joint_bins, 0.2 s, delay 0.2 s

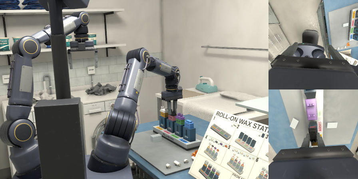R joints 6 40 -46 66 13 70 116, 490 -514 159, 1 0 -100, -35 94 -1, 23. L joints -50 34 2 49 -14 113 48, 373 -53 457, 0 0 -100, 0 -100 0, 110. Torso joints 577. Base. Camera -1096 -148 622, 98 -10 -20, -11 -99 -4

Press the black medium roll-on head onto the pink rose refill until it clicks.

126 124 127 125 126 134 129 40 128 127 128 129 128 128 129 255 128 128 128 128
